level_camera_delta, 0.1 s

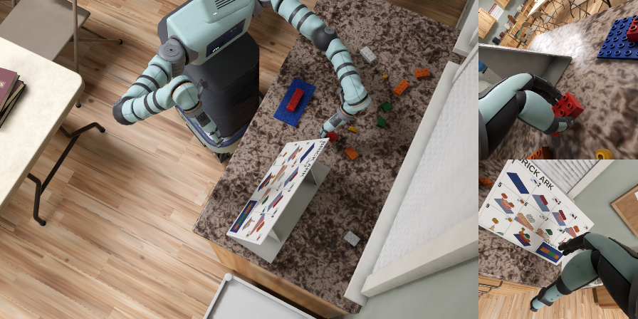R -167 1578 634, 0 100 0, 62 0 -78, 81, tips 13 -10 103, 18 89 104, 3 90 105. L 248 1821 727, 0 100 0, 78 0 63, 26, tips 13 -20 104, 18 -58 105, 3 -59 105. Base. Camera 1870, -4 95 32, 100 5 0

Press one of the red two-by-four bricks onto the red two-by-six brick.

R501500500500500500500 L500496500500500500485t501482494i500512497m500508498 B500500500
